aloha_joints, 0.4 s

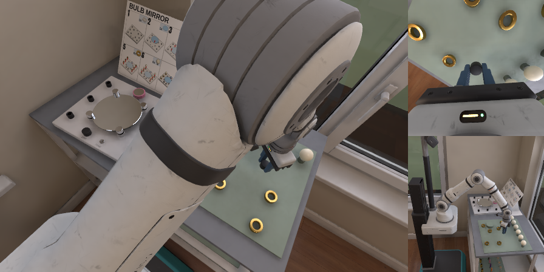R joints 14 41 101 -1 38 23, 592 -138 88, 1 -1 -100, 60 80 0, 27. Torso joints 480. Base. Camera 205 -106 671, 50 26 -82, 56 -82 8
[0.252, 0.709, 1.766, -0.009, 0.657, 0.402, 0.25, 0.480, 0.000, 0.000, 0.000]

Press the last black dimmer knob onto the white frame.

[0.095, 0.616, 1.966, -0.005, 0.554, 0.556, 0.00, 0.480, 0.000, 0.000, 0.000]
